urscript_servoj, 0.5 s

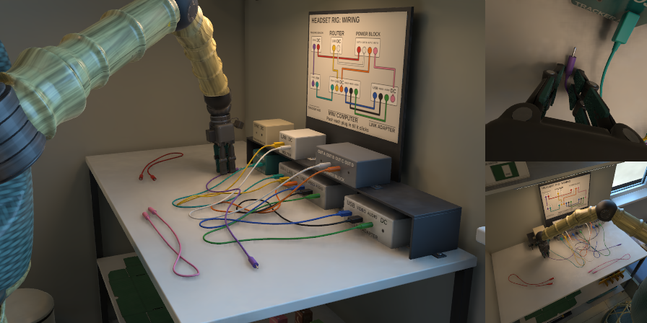R joints 117 -15 25 65 -25 -51 60, 889 143 23, 9 -4 -100, -36 -93 0, 22. Torso joints 561. Camera -192 -1020 464, 68 69 -26, 71 -71 -1
servoj([2.0465, -0.2533, 0.4280, 1.1347, -0.4379, -0.8924, 1.0556])
rq_move(204)
set_torso([0.561])

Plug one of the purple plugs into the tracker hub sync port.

servoj([2.0550, -0.2357, 0.4481, 1.1533, -0.4576, -0.8795, 0.9782])
rq_move(191)
